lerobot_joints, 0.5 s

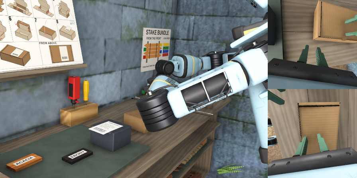R joints 96 13 -87 78 77 -74 -33, 540 12 87, 8 21 -97, 98 14 11, 32. L joints 74 46 -75 123 40 -74 65, 464 142 74, 45 -21 -87, -21 -97 12, 24. Torso joints 457. Base. Camera -92 1075 466, 56 -79 -23, -81 -59 6
{"right_j1.pos": 96.3, "right_j2.pos": 13.1, "right_j3.pos": -87.4, "right_j4.pos": 78.3, "right_j5.pos": 77.3, "right_j6.pos": -73.7, "right_j7.pos": -33.4, "right_grip.pos": 29, "left_j1.pos": 74.0, "left_j2.pos": 46.0, "left_j3.pos": -74.9, "left_j4.pos": 123.2, "left_j5.pos": 40.1, "left_j6.pos": -73.7, "left_j7.pos": 65.3, "left_grip.pos": 22, "t1.pos": 456.6, "forward.pos": 0.0, "left.pos": 0.0, "turn_left.pos": 0.0}

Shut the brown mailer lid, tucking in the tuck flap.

{"right_j1.pos": 99.8, "right_j2.pos": 4.9, "right_j3.pos": -89.2, "right_j4.pos": 54.9, "right_j5.pos": 81.4, "right_j6.pos": -70.2, "right_j7.pos": -97.4, "right_grip.pos": 29, "left_j1.pos": 76.2, "left_j2.pos": 29.8, "left_j3.pos": -78.6, "left_j4.pos": 114.7, "left_j5.pos": 37.7, "left_j6.pos": -87.4, "left_j7.pos": 73.6, "left_grip.pos": 22, "t1.pos": 456.2, "forward.pos": -0.1, "left.pos": 0.0, "turn_left.pos": 0.0}
